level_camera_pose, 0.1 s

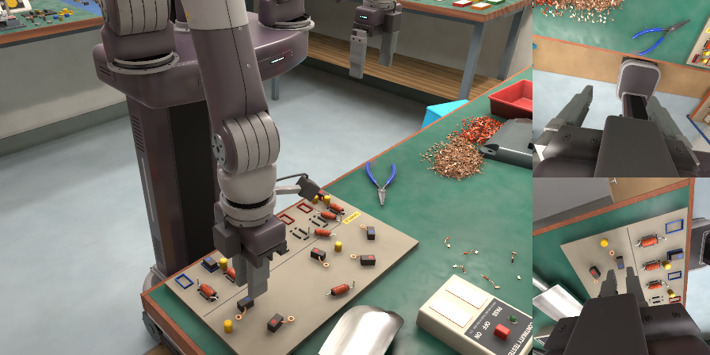R -24 472 465, 0 100 0, -62 0 78, 19. L 221 324 944, -1 100 0, -72 0 -69, 94. Base. Camera 526, 0 54 84, 100 1 0
R494618366500600500438500578019 L555581486499600500428500431094 B500500500

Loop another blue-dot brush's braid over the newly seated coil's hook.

R494621366500600499438501578019
